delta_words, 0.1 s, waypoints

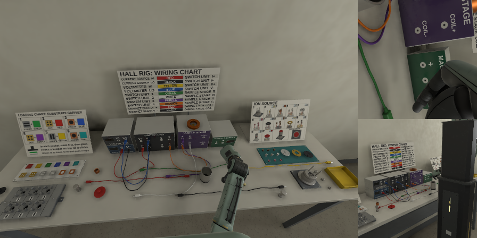R 327 776 504, 57 76 29, -41 -4 91, 11, tips 19 35 149, 21 77 150, 8 53 90, -13 48 80. Base. Head 86 42. Camera 841, 0 67 74, 100 0 0

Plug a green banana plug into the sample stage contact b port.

R down 20 tipaway 0 close 1t500500500i500500500m500499499r500501499 B500500500 E497501
